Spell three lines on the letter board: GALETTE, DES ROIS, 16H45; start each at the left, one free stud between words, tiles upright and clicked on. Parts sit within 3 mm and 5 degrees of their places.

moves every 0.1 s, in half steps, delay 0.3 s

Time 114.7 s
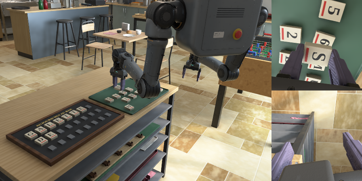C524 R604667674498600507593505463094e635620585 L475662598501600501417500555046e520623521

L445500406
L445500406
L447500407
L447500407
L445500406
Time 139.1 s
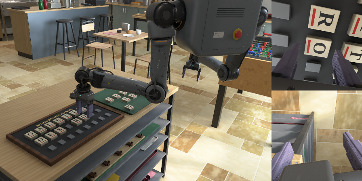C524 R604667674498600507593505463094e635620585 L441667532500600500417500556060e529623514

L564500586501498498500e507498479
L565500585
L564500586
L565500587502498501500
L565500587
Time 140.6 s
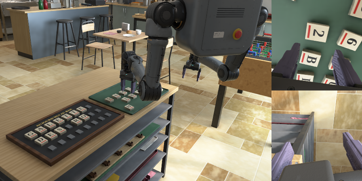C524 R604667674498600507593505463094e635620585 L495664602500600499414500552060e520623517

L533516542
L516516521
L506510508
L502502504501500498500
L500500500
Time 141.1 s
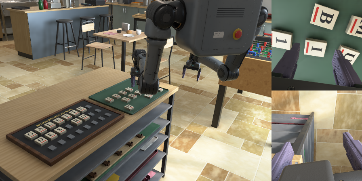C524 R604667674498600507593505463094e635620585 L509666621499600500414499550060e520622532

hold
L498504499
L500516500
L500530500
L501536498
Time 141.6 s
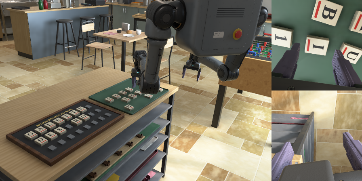C524 R604667674498600507593505463094e635620585 L510668622500600500414500550060e521622533

L501536498500500500482
L500524500
L500510500
L500502500
hold
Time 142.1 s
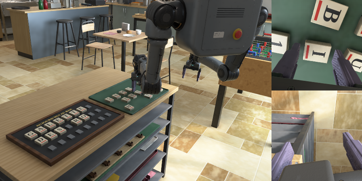C524 R604667674498600507593505463094e635620585 L510675622500600500414500550060e522622532

hold
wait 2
L500486500
L497468497
L485446487
L469434472
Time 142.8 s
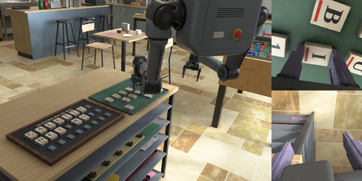C524 R604667674498600507593505463094e635620585 L510676622500600500414500550046e523622532

L450448451e478502467
L437468435498502499500
L429486426
L429498426499502502500
L429502426499502502500
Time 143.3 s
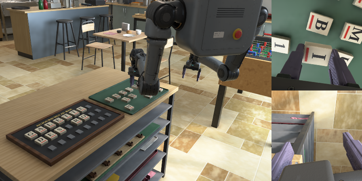C524 R604667674498600507593505463094e634620585 L501663614500600501414500550046e519623525

L430500424
L431500423500502500500
L431500423
L433500421499502502500
L435500421499502502500
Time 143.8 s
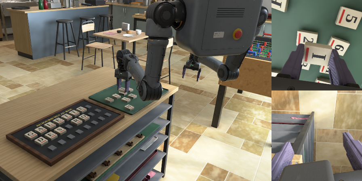C524 R604667674498600507593505463094e635620585 L484662595500600500415500552046e521623515

L437502419499502502500e513498485
L440500419e510498490
L441500418500502500500e513500497
L443502415
L447504413499502502500
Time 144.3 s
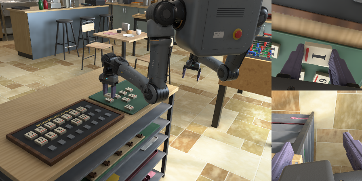C524 R604667674498600507593505463094e635620585 L465662573500600500416500554046e527623509

L452508414499502502490
L461520424
L470528439500502500500
L484528466
L496526489
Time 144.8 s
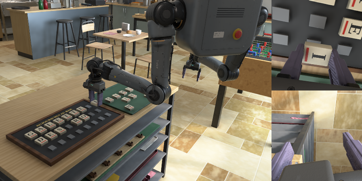C524 R604667674498600507593505463094e635620585 L449663547500600501417500555046e531623512

L500516500
hold
hold
hold
L500504500499500502500
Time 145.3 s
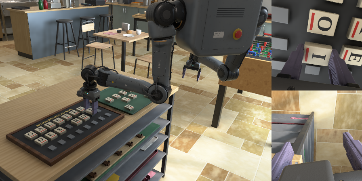C524 R605667674498600507593505463094e635620585 L446669540500600501417500556045e532623513

L500510500
L501514498
L502518501
L504522501
L508524499
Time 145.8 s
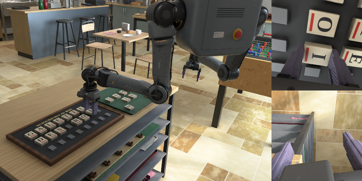C524 R604667674498600507593505463094e635620585 L446671540500600500417500556045e532623513

L511528499
L514534499
L514536499
L516534500
hold
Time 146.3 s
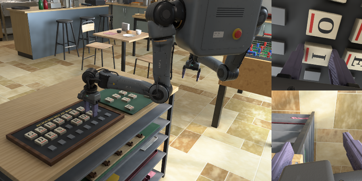C524 R604667674498600507593505463094e635620585 L446673540499600500417499556046e533623514

hold
L508518499
L503504500498500499515
L500500500
hold
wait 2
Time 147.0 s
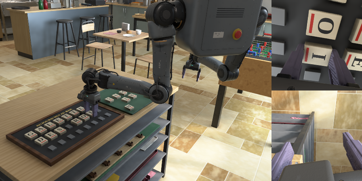C524 R604667674498600507593505463094e635620585 L446673540499600500417499556045e533623514

hold
L500496500
L500484500
L503470505
L523462529
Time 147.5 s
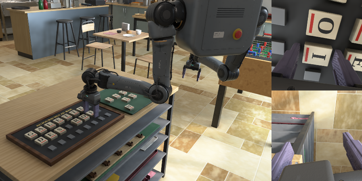C524 R604667674498600507593505463094e635620585 L446673540500600500417500556060e532623513

L542460556
L556474574
L560490581501498498500e499498476
L564498583
L562500585500498500500
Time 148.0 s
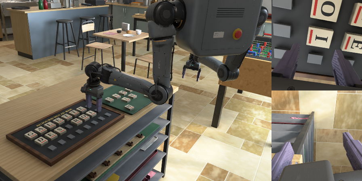C524 R604667674498600507593505463094e635620585 L451665547499600499417500556060e533623510

L562500585
L562500585501498498500
L564500586
L564500586503498500500
L562500585
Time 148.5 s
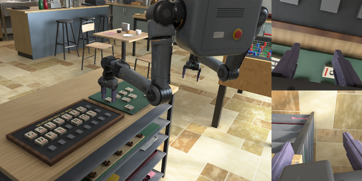C524 R604667674498600507593505463094e635620585 L468664570499600499416500555060e529622505

L562500585501498498500
L561500586
L562500585501498498500
L562500585
L564500583500498500500
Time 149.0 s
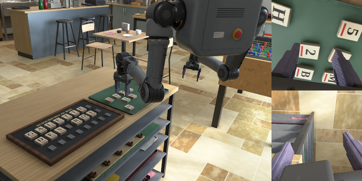C524 R604667674498600507593505463094e635620585 L486664593500600500415500553060e522623512

L564500586
L564500586501498498500
L564498583501498498500
L564500583
L564502583503498500500
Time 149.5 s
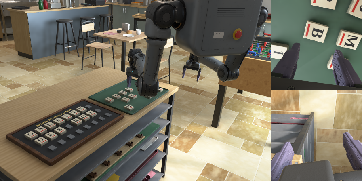C524 R604667674498600507593505463094e635620585 L504664617499600499414500552060e518623529

L562502582
L556508574500498500500
L547512562500498500500
L531514541
L515514520501498498500
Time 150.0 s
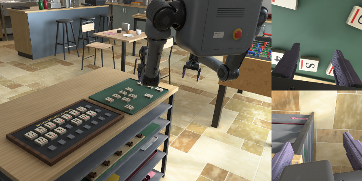C524 R604667674498600507593505463094e635620585 L521664640500600500413500550060e523618550

L505510507
hold
hold
hold
L500516500
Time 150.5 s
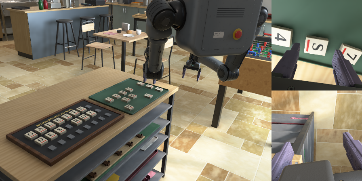C524 R604667674498600507593505463094e635620585 L529668650500600500413500549060e527613560

L501532498
L501538498
L501534498500500500482
L500522500
L500510500
hold
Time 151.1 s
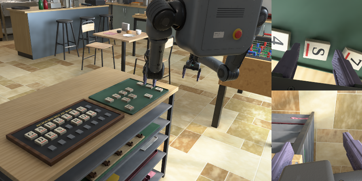C524 R604667674498600507593505463094e635620585 L529674650500600500413500549060e528613560

hold
hold
hold
hold
hold
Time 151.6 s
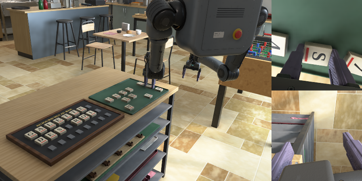C524 R604667674498600507593505463094e635620585 L529677650500600500413500549046e529613560

L500484500
L497464497
L481442482
L464432462
L445450441500502500500
L432474426
L428492418497502500500e469522431
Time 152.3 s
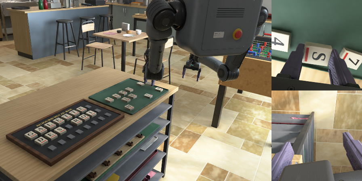C524 R605667674498600507593505463094e635620585 L528669648500600501413500549046e527614558

L427498419e472518430
L427500419500502500500e480516429
L425502418500502500500e489514429
L428502418499502502500
L428502418499502502500
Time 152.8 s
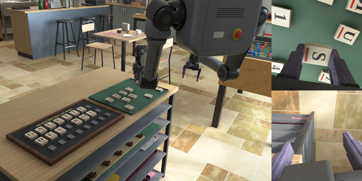C524 R604667674498600507593505463094e635620585 L507661626500600501414500550046e518621536

L429500416500502500500
L429500416
L432502416499502502500
L432502416
L433500414500502500500
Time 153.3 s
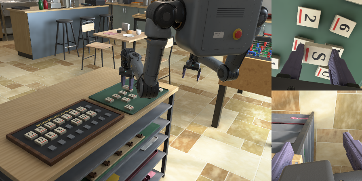C524 R604667674498600507593505463094e635620585 L489661605500600501415500552046e519623522

L435500413498504499500
L437500412
L437500412499502502500
L443504409e517498486
L447510407499502502490e516498490
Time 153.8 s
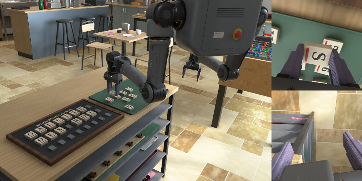C524 R604667674498600507593505463094e635620585 L470662581501600501416500554046e525623512

L458518416e520498498
L469526431500502500500e519498502
L483530460e513500503
L495528488e507500504
L500516500
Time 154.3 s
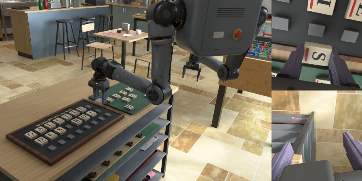C524 R604667674498600507593505463094e635620585 L455664556500600500417500555046e531623510

hold
hold
hold
L502504501499502502500
L502510501
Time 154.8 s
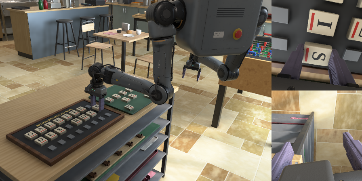C524 R604667674498600507593505463094e635620585 L453669551500600500417500556045e533623511

L500516500
L500518500
L503522500
L508524499
L511528499
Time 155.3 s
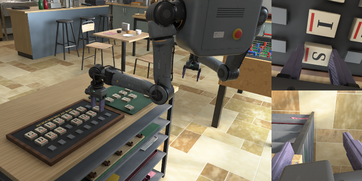C524 R604667674498600507593505463094e635620585 L453672551500600500418500557045e533623510

L514534499
L514536499
hold
hold
L508518499
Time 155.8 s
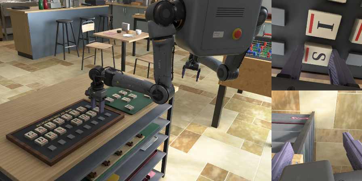C524 R604667674498600507593505463094e635620585 L453673551499600500418499557045e535622511

L503504500500500500515
L502500501
hold
hold
hold
hold
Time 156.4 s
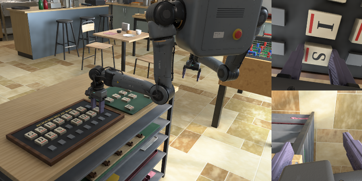C524 R604667674498600507593505463094e635620585 L453673551499600500418499557046e534623511

L498496499
L500484500
L506470505
L529460524
L554460547
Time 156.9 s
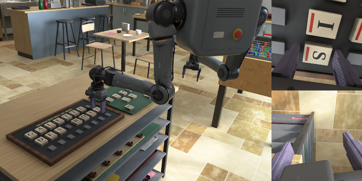C524 R604667674498600507593505463094e635620585 L454672551499600500418499557060e534623510

L573476560
L580492566500498497500
L583498569
L584500571
L584502571
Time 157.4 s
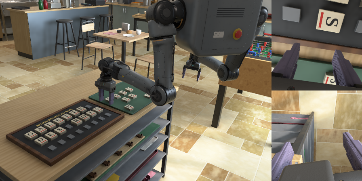C524 R604667674498600507593505463094e635620585 L466664562499600500418499557060e534622505

L584500571e467502499
L584500571
L582500570
L582500570
L582500573501498498500
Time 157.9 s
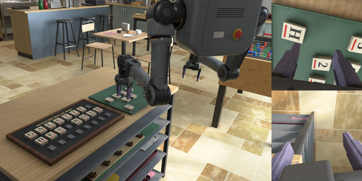C524 R604667674498600507593505463094e635620585 L492664583499600500417500556060e526621501

L582502573
L581504569
L574508564
L564512555
L542516537
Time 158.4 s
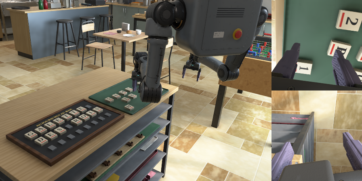C524 R604667674498600507593505463094e635620585 L513664601500600500417500555060e521623510

L522516518
L508510506
hold
hold
hold
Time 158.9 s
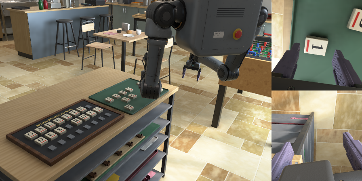C524 R604667674498600507593505463094e635620585 L525668611500600500417500555060e522623522

L500516497
L500530497
L501536498
L500536500500498500482
L500524500
L500510500
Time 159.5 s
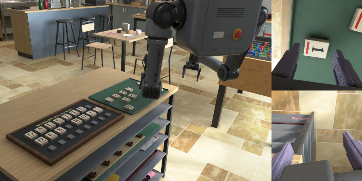C524 R604667674498600507593505463094e635620585 L525671611500600500417500555060e523623521

hold
hold
hold
hold
hold
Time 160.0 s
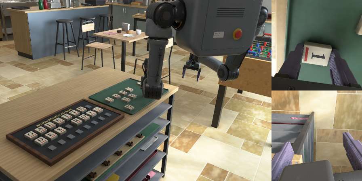C524 R604667674498600507593505463094e635620585 L525676611500600500416500554046e524623521

L500484500
L494464498
L473444488
L451434478
L427450463
L412472453e490498465
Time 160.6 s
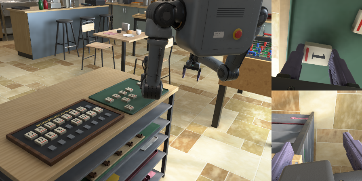C524 R605667674498600507593505463094e635620585 L524671610500600500416500555046e523623521

L408490445
L408498442
L409500438
L411502435499502502500
L415502430
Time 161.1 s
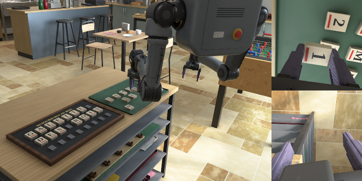C524 R604667674498600507593505463094e634620585 L502662598501600500416500554046e521623513

L418500427
L420500424
L421502422
L425502421
L428500418
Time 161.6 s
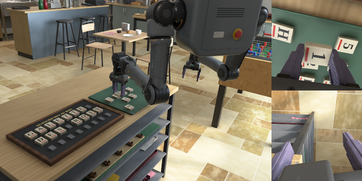C524 R604667674498600507593505463094e634620585 L478661579501600500417500555046e527622506

L431500414
L435500413e502502510
L437500410e494502511
L440502409e490502512
L443502409e484502516
